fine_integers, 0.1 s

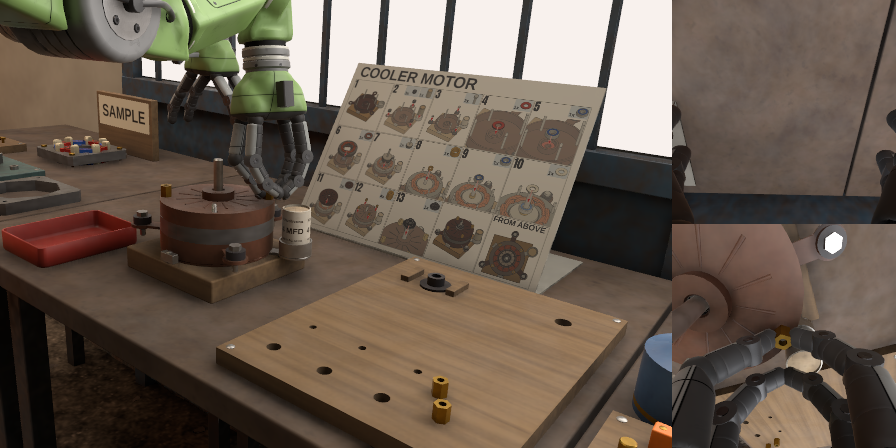R 426 -7 100, 1 -18 -98, 100 0 1, 6, tips 18 -12 146, 18 11 145, -18 4 145, -18 -5 145. L 483 328 125, 0 0 -100, -31 95 0, 126, tips 19 86 139, 18 -86 139, -18 -86 139, -18 87 139. Base. Camera 40 -710 307, 54 78 -30, 83 -55 6
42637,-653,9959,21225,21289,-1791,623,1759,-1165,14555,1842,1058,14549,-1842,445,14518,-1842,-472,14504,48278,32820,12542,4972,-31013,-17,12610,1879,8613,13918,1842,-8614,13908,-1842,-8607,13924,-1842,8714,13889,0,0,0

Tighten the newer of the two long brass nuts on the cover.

42629,-645,9996,21240,21267,-1819,0,1865,1650,12886,1842,-2860,11788,-1842,-3275,11608,-1842,3226,11707,48295,32813,12537,4972,-31012,-25,12610,1879,8671,13892,1842,-8671,13928,-1842,-8544,13965,-1842,8652,13907,7,-5,1
